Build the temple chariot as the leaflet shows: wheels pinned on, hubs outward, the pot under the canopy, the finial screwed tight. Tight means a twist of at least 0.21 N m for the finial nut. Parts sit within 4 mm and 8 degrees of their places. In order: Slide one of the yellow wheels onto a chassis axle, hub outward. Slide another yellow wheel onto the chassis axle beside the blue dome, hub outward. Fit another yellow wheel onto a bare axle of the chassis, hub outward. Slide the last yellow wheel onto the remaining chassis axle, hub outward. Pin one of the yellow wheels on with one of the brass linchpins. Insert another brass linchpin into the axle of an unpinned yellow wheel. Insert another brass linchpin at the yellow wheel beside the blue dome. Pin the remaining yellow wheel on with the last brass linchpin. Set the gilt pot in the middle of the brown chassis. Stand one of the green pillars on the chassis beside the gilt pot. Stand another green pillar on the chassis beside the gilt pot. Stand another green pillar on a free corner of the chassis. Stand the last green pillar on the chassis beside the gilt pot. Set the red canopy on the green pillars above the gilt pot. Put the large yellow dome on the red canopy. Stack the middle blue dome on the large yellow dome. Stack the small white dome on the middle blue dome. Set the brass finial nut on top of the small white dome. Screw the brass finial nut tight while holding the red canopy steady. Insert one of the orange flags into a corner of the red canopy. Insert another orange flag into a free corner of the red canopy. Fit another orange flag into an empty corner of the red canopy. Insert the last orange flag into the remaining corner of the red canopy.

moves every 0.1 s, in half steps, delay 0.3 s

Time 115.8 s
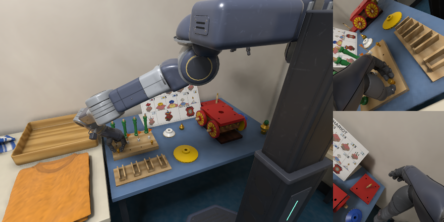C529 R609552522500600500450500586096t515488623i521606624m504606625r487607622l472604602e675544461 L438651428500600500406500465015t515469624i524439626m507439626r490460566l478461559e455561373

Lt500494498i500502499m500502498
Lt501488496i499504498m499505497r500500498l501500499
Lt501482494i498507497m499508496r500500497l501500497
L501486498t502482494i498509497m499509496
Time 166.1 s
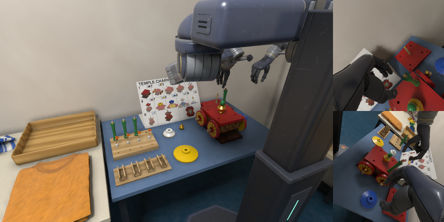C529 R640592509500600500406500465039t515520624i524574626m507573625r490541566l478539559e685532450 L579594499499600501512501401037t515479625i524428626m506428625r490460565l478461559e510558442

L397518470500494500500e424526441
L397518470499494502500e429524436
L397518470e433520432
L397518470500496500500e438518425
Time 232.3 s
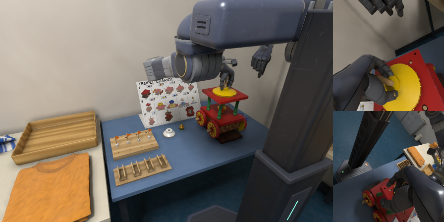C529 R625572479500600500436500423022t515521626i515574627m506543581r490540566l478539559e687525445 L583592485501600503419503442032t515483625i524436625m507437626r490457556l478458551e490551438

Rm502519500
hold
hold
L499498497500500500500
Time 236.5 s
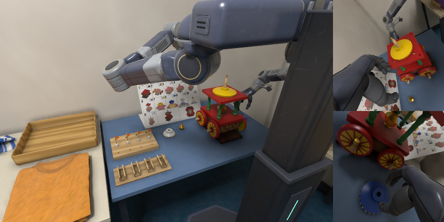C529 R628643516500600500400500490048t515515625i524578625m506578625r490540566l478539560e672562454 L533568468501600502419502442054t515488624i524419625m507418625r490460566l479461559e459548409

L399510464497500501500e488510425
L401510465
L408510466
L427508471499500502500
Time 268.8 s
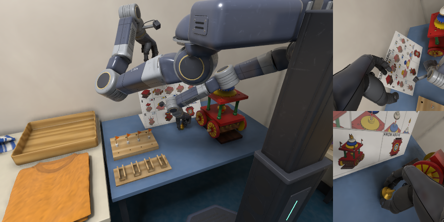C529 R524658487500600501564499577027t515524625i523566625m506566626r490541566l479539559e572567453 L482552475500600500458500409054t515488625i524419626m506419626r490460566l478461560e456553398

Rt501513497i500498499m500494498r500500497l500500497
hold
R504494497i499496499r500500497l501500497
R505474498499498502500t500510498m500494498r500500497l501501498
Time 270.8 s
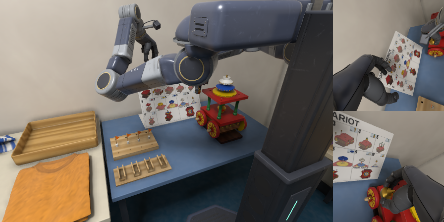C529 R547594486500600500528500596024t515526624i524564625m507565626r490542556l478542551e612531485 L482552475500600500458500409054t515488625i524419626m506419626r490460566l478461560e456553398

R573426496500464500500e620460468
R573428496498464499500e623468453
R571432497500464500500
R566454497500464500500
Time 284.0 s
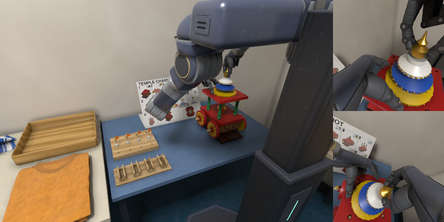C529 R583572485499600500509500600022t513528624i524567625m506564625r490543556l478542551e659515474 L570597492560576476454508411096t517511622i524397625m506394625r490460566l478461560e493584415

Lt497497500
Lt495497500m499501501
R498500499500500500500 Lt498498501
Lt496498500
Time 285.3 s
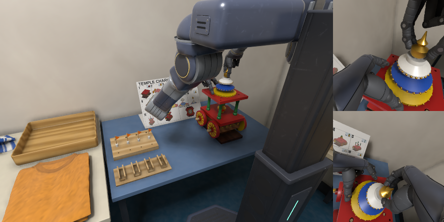C529 R583572485500600501512499599025t513526624i524567625m506565625r490543556l478542551e655514476 L571597491560576475454507411096t517511623i524397625m507393625r490460566l478461560e493584415

R503500499500412500500t502495500m500507500r500499504l500499503e596526427 Lt497497500
R503500499500412500500r500497505l501497504e582498424 Lt495497500
R503500499500416500500t501499500m500501500r500499506l501499505e556472432 Lt497497500
R500498500499422502500r500500504e540490450 Lt495497501m497504502
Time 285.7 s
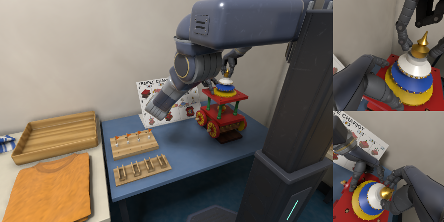C529 R582572485501600499468501595035t514522624i524572625m506571625r490542557l478541552e667517469 L571597491560576475454508412096t518510622i524397625m507393625r490460566l478461560e493584415

R500498500499424502500r500500504l500500503
R500500500499424502500 Lt496497501
R502500501499420502500r500500502l500500502 Lt497498500
R500500500499416502500 Lt500498500
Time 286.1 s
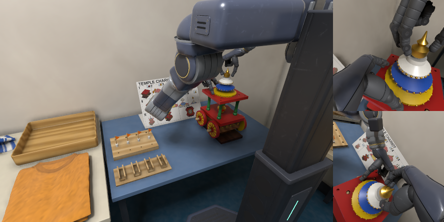C529 R583572485501600500419501558039t515520624i524574625m506574625r490541563l479539557e680515455 L571597491560576476454508411096t517510622i524396625m507393625r490460566l478461560e493584415

R498500499500410500500r500500501e466548543 Lt497497500m497504501
R498500499500404500500 Lt495497500
R498500499500402500500e436522562 Lt496497500
R500500500500402500500 Lt499498501
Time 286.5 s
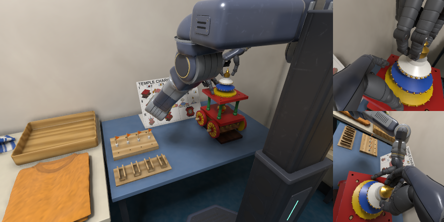C529 R583572485500600500400500509039t515520624i524574625m506574625r490540565l478539559e680529457 L571597491560576476454508411096t517511622i524396625m507393625r490460566l478461560e493584415

R500498500503402499500e421498562 Lt500497501
R498500499501414498500 Lt495497501
R498500499501452498500 Lm496504501
R501500498500486500500
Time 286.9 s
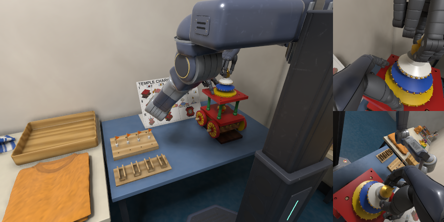C529 R583572485499600500426499433039t515520624i524574625m506574625r490540566l478539560e668534469 L571597491560576476454508411096t518511622i524396625m507394625r490460566l478461560e493584415

hold
R501500498501500498500 Lt496497500
Lt498497500
Lt496497500
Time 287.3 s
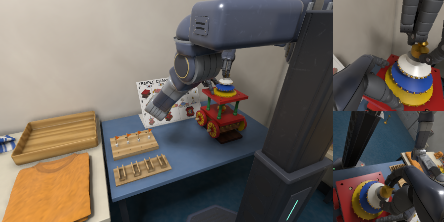C529 R583572485499600500450499413039t515520624i524574625m506574625r490540566l478539560e658534475 L571597491560576476454508412096t517511623i524396625m506393625r490460566l478461560e493584415

Rt500505500i500496500m500495500 Lt497497501
Lt496497500
Ri500496500m500495500
Rt500504500i500496500m500495500 Lt496497500
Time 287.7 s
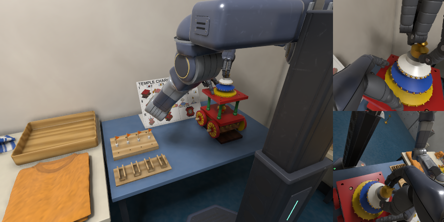C529 R582572485500600500450500413039t515520624i524574625m506574625r490540566l478539560e658534476 L571597491560576476454508412096t517511622i524396625m506393625r490460566l478461560e493584415

Ri500496500m500498500 Lt500497501
Rt500503500i500501500m500501500 Lt497497501
Rt500501500 Lm497505501
Rt500504499i499497499m500496499
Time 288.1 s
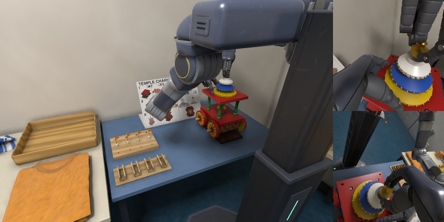C529 R582572485500600500450500413028t515526624i524569625m506568625r490540566l478539560e658534476 L571597491560576476454508412096t517511622i524396625m506393625r490460566l478461560e493584415

Rt501511497i499493499m500492498r500500497l501500498 Lt495497500
Rt501516495i499490498m499490497 Lt496497500
Rr500500497l501500497
R500498500500502500500r500500497 Lt498497500
R500498500500508500500m500491497r500500497l501500498 Lt496497501m498505501
R501498498500516500500r500500497l500500498e512496493 Lt498497501
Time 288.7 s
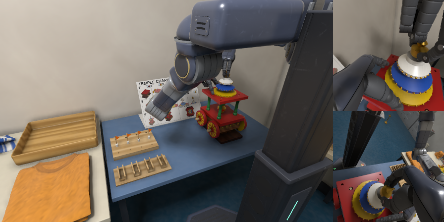C529 R582572485500600500450500413025t515528624i524568625m506568625r490540564l479539558e658534476 L571597491560576476454508412096t517510622i524396625m506393625r490460566l478461560e493584415

R501500498500532500500t501514496r500500497l500500498 Lt495497501
R501500498502564501500e553500464
R501498498502590501500r500501497l500501498
R501498498500598500500e568490442
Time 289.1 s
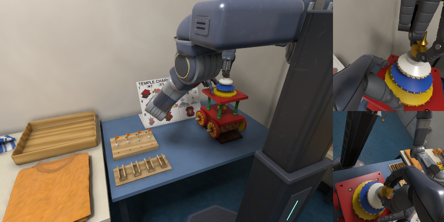C529 R583572485500600500445500416024t515529624i524567625m506567625r490540561l479539555e660534475 L571597491560576476454508412096t517511622i524396625m506393625r490460566l478461560e493584415

R500500500500600500500
R500500500502598501500r500501499l500501498e551462445 Lt500498500
R500498500502594501500 Lt497497500
R500498500502586501500e524432465 Lt496497500
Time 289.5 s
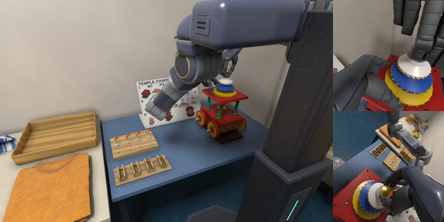C529 R583572485501600500408500462024t515529624i524567625m506567625r490541558l479540553e673533465 L571597491560576476454508411096t517511623i524396625m506393625r490460566l478461560e493584415

R498500499500578500500r499501499 Lt497498500
R498500499500574500500e494446499 Lm498506501
R498500499500574500500e488498521 Lt495497500
R498500499500574500500e474540543 Lt496497500
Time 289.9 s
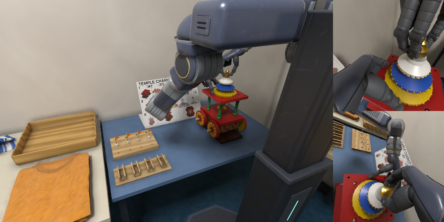C529 R583572485501600500405500531024t515528624i524567625m506567625r490541557l478541551e682522454 L571597491560576476454508411096t518510622i524396625m506393625r490460566l478461560e493584415

R499500502500582500500e453544564
R499500502500590500500 L500512496t497497501
R497500501501596498500
R498500499501600498500e384466579 Lt495497501
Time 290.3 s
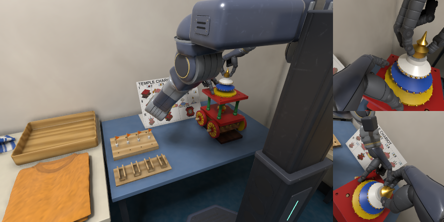C529 R583573484500600500436501576024t515528624i524566625m506567625r490542556l478541551e678520458 L571597491560576476454508411096t517510622i524396625m506393625r490460566l478461560e493584415

R500498500501574498500e409464549 Lt497497501m498506502
R500498500501534498500 Lt495497500
Rt503517496m500493498r500501500 Lt496497500
Lt496498500
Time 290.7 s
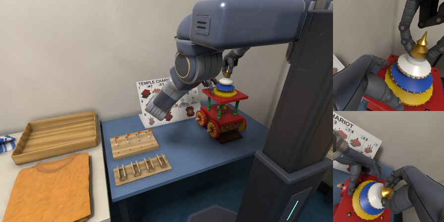C529 R582573485499600500501500600024t514527624i524566625m506566625r490542556l478541551e659518474 L571597491560576476454508411096t518510623i524396625m506393625r490460566l478461560e493584415

Lt495497500m497507501
Rt503516496i499495499
R500500500499498497500t502508498i499497499m500497498
R502500501499494497500t500499500i500500499m499500500
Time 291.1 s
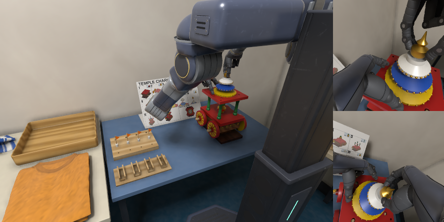C529 R582573485499600500516500599024t514527624i524566625m506566625r490543556l478541551e654516477 L571597491560576476454508411096t517510622i524396625m507393625r490460566l478461560e493584415

R502500501498484499500t500498500i500502500m500502500
R500500500500472500500t500498500i500503500m500503500
R503500499500450500500t500498499i500504500m500505500e558508464
R503500499498422499500t500496500i500505500m500506500r500499502l500499501
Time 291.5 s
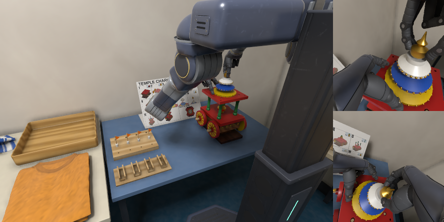C529 R582573485500600500514500599026t514526624i524566625m506567625r490543556l478541551e654515477 L571597491560576476454508411096t517510622i524396625m506393625r490460566l478461560e493584415

R504500497498410499500t500496500r500497504l500499503e596528427 Lm497507502
R504500497500412500500i500503501r500498506l501497504e580496423
R501500498501418503500t501499500r500499504l501499505e559470429
R498498499499422502500e540488450
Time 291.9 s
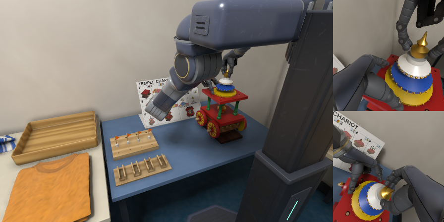C529 R582573485501600500476501597034t514522624i524570625m506572625r490543556l478541551e667518469 L571597491560576476454508411096t517510622i524396625m506393625r490460566l478461560e493584415

R499498502499424502500r500500502l500500502
R499500502499422502500r500500502l500500502
R500500500499420502500r500500502
R500498500499416502500r500500502l501500502e482560527 Lm497507501
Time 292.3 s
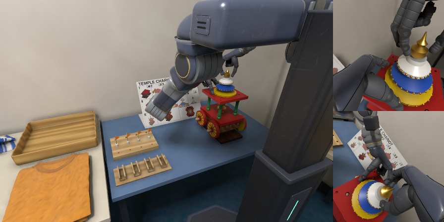C529 R583573485501600500423501564039t515520624i524573626m506574625r490540562l479539556e680516455 L571597491560576476454508411096t517510622i524396625m506393626r490460566l478461560e493584415

R498500499500410500500r500500502 Lt496498501
R498500499500404500500e449536555
R498500499500402500500r500500501
R498500499500402500500e430510561 Lt498497500
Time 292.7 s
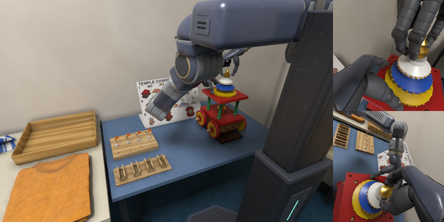C529 R583572485500600500400500509039t515520624i524573626m506574625r490540564l478539558e680529457 L571597491560576476454508411096t517510622i524396625m506394626r490460566l478461560e493584415

R498500499500402500500 Lt495497500
R498498499503414499500e429492550 Lt496497500
R498498499503452499500
R501498498501486498500
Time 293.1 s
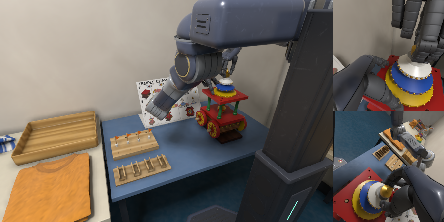C529 R583573485500600499420499440039t515520624i524573626m506574625r490540566l479539559e668535469 L571597492560576476454508412096t517511623i524396625m506394625r490460566l478461560e493584415

Lt495497500
R501500498 Lt496497500
Rt500505500i500495500m500495500 Lt500498501m498506501
Lt497497501
